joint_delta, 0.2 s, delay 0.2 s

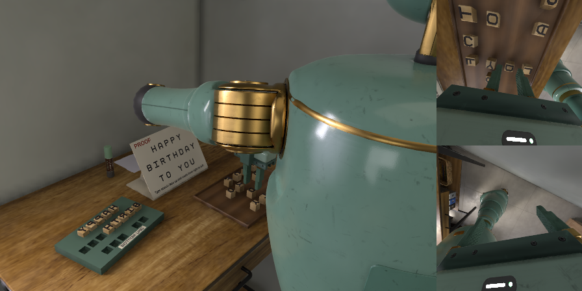R joints 4 140 3 137 151 -69 54, 273 -310 317, 0 0 -100, 0 -100 0, 110. L joints 72 45 -93 105 -136 92 -4, 412 206 54, 1 0 -100, -63 -77 0, 31. Torso joints 512. Base. Camera -517 249 643, 89 6 -46, 8 -100 3

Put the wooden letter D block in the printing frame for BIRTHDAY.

L488496498490495488503500 B500500500
